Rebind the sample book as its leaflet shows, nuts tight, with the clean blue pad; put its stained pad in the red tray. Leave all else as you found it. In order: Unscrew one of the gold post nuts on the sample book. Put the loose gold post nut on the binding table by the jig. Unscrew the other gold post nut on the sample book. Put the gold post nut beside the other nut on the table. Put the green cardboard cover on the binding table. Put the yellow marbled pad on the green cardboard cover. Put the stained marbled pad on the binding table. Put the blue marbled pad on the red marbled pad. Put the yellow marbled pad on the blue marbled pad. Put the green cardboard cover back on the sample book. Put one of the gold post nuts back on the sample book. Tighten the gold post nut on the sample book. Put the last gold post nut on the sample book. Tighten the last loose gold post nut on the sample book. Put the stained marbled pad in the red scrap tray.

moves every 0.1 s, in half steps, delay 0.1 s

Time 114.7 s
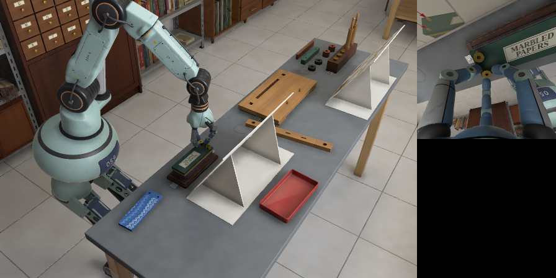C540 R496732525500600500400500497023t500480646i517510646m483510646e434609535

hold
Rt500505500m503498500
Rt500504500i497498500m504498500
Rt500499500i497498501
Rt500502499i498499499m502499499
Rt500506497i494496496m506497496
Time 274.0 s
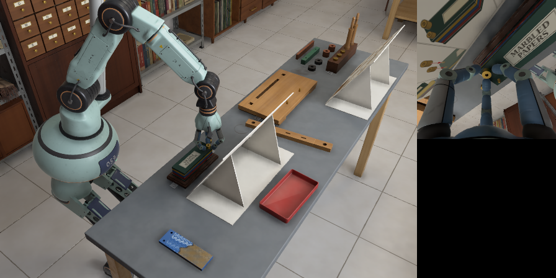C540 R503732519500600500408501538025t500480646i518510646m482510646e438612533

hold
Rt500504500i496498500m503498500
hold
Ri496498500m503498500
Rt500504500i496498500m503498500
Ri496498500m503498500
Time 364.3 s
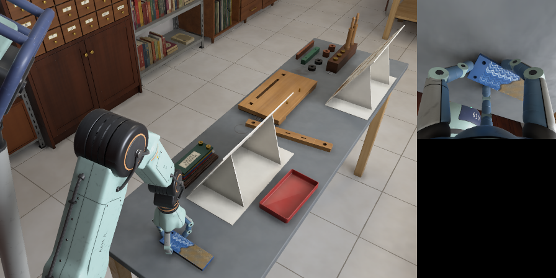C540 R475747427500600500581500442058t500465646i533518647m467518646e462611381

Rt500507497i487493495m513493496
Ri488494496m512494497
R500496500m512495497
R500488500
R500480500
R500474500i488495497
R500470500
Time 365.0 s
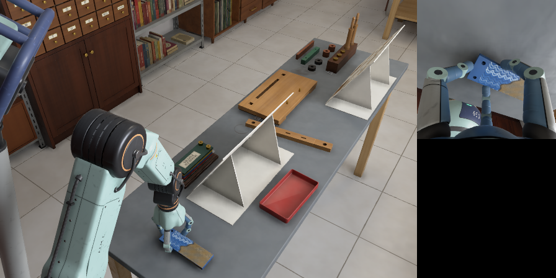C540 R475743427500600500581500442058t500465646i533518646m467518646e460609379

R500470500
R500480500
hold
Rt500506499i488496497m513496497
hold
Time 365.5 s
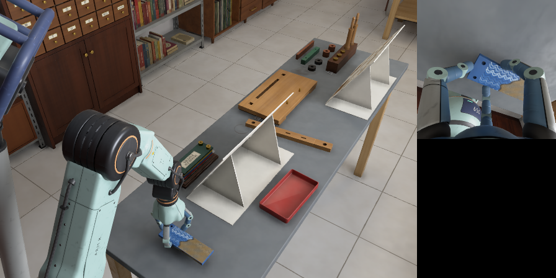C540 R475739427500600500581500442058t500465646i533518646m467518646e459607376

R501498498500498500500
R517492489500484500500
R537484477500466500500
R566480465500444500500
R590480455500426500500
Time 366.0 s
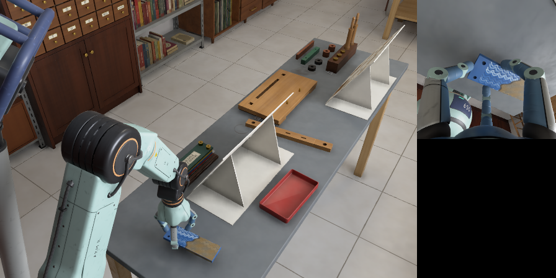C540 R483736423500600500593500463058t500465646i533518646m467519646e460606372

R605488452500418500500
R612494453498414499500
R613498459499414497500
R613500463499416497500i487496497m513496497
R615500480499422497500
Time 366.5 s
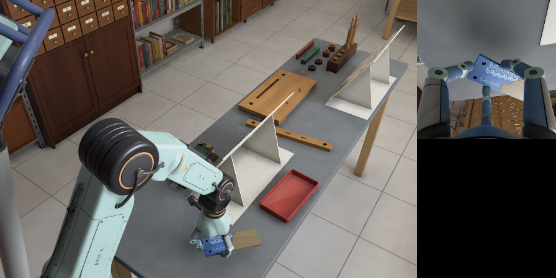C540 R512734411499600501592501539058t500465646i533518646m467519646e470609369

R616500504499430497500
R608500536499446497500
R596500566499462497500
R583500586499476497500
R574500594501486498500
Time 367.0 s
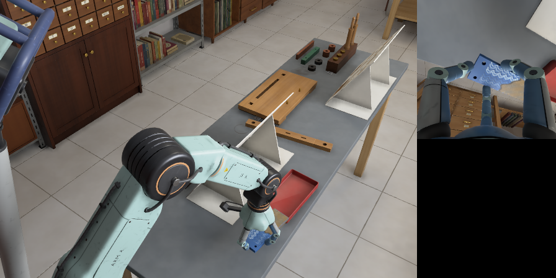C540 R540734422499600500566501575058t500465646i533519646m467519646e485621378

R568500601502492496500
R565500603502496496500
R558502604503498495500
R556502603505498496500t500505499i486497497
R546502588505500496500
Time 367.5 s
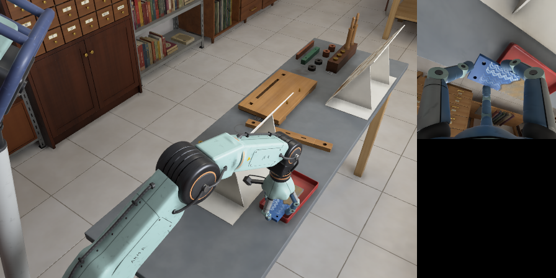C540 R557734450501600501562499578058t500465646i533519647m467519646e496645393

R535502569505500496500
R524500549
R515500531
R508500515
hold
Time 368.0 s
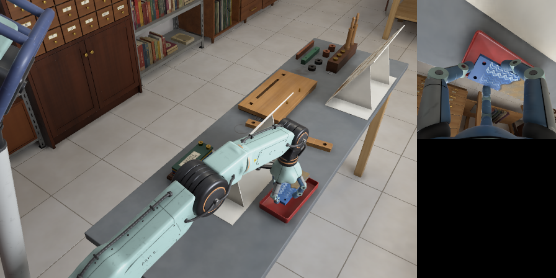C540 R563734461502600502562497578058t500466646i533519647m467519647e499662400

hold
R508510507505504496500
R512522511508506493500
R510530507
R504530502t500504499m513497497
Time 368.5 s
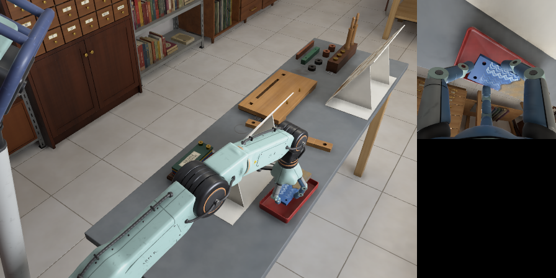C540 R565738463506600506564492576058t500466646i533520647m467519647e499662400

R502528501
R500522500
R500512500i487496497
hold
hold
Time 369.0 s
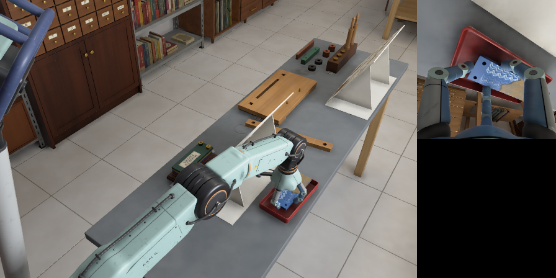C540 R565743463506600506564492576058t500466646i533519647m467520647e500664400

hold
R500502500
R500506500
R500510500m514497496
R500512500
R500512500
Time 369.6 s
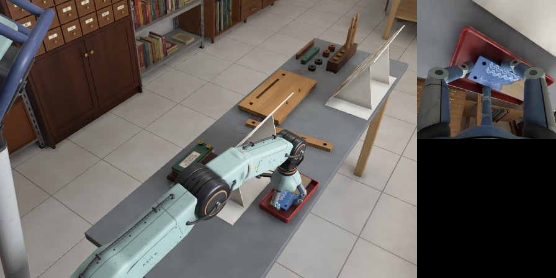C540 R565745463506600506564492576058t500466646i533519647m467520646e500664400

R502512501t500503499
R500500500
Ri486497497m513496497
hold
hold
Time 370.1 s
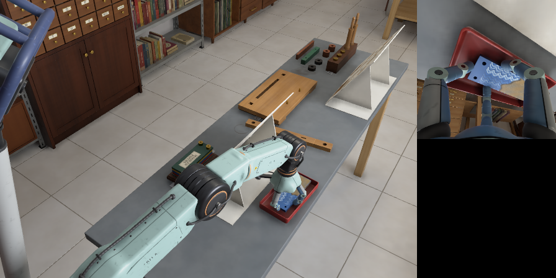C540 R565746463506600506564492576058t500466646i533520647m467520646e500665400

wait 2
Ri488497497m511497497
Rt500501500i495499499m505499499
Rt500499500i501500500m499500500
Rt500497500i502501500m498501500
Rt500496500i503502500m497502500
Ri502501500m498501500
Ri501501500m500501500
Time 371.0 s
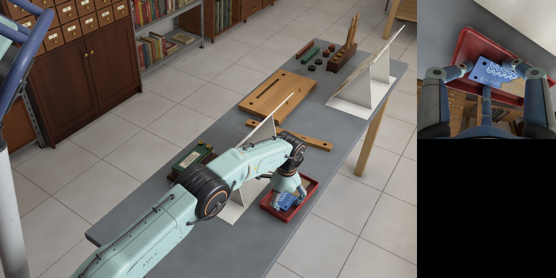C540 R565746463506600506564492576065t500462646i536521647m465522646e500664400

Rm501500500
Rt500499500
hold
R502498501
R502484501
R501464498t500498501
R501448498m500499500
R501444498t500498501i500499500
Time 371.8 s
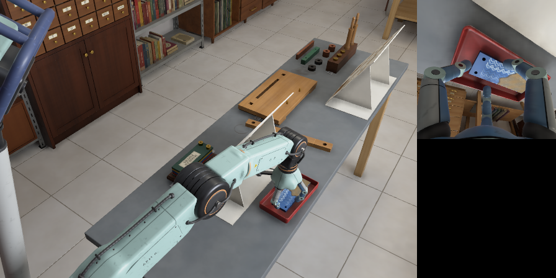C540 R565739463506600506564491576066t500460646i536521647m465522646e500662400

R501462498m499499500
R500486500t500499500
hold
R500500500
Rt500496500i503502500m497502500
R492496482502500496500t500485500i513508500m487508500
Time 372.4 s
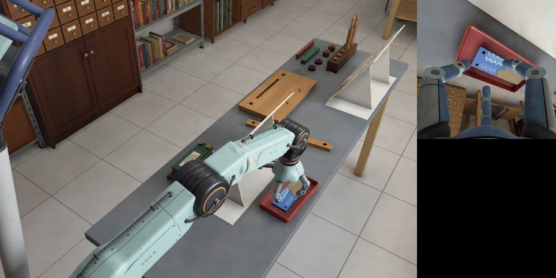C540 R565734463506600506564492576067t500458647i536521647m464521646e499660399

R478490461505500491500t500484500i514508500m486508500
R469484444507500490500
R458482427511500488500
R448480411513500484500
R440474400512500482500
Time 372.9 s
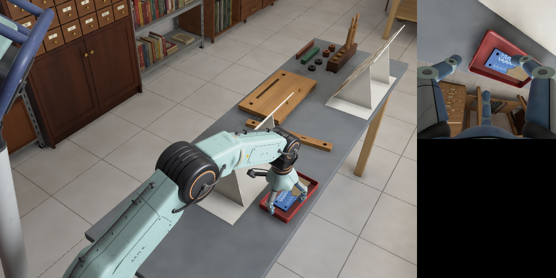C540 R558731449515598514562480575099t500442647i550529647m450529646e488629385

R437472398512500482500
R432462402514500483500
R431448413513500484500
R429432425510500485500
R428422436509502487500
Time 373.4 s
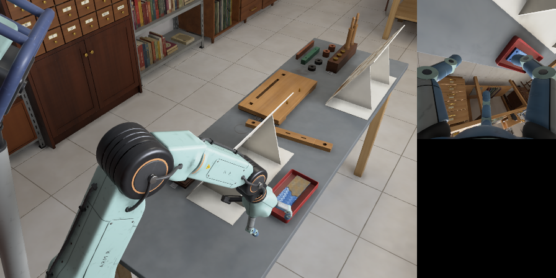C540 R541719424532591527557459571100t500442647i550529647m450529646e465605363

R428416443511500488500
R432418450511500488500
R443430458507500490500
R459450471506500494500
R479472484
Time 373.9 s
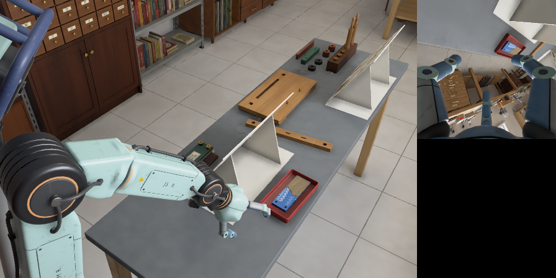C540 R524698411543583536551445566100t500442647i550529647m450529646e440596342

R494490494500500500500
R500500500
hold
hold
hold
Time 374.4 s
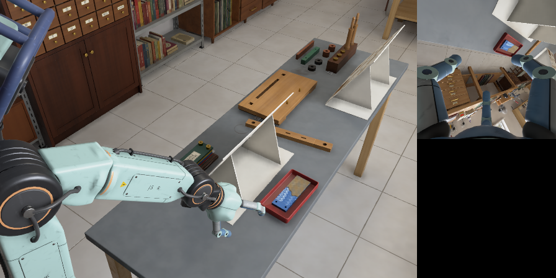C540 R522695409544582536551444566100t500442647i550529647m450529646e438596341

hold
hold
hold
hold
hold
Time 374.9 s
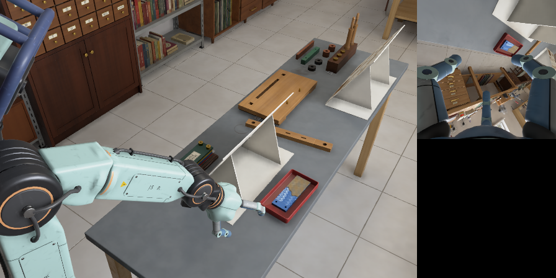C540 R522695409544583536551444566100t500442647i550529647m450529646e438596341

hold
hold
hold
hold
hold
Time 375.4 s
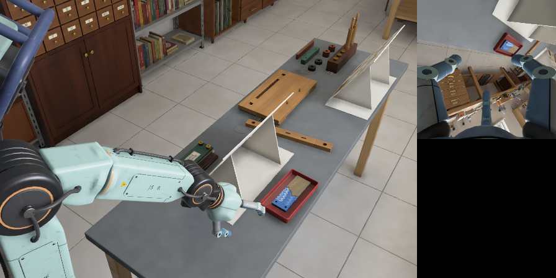C540 R522695409544583536551444566100t500442647i550529647m450529646e438596341

done
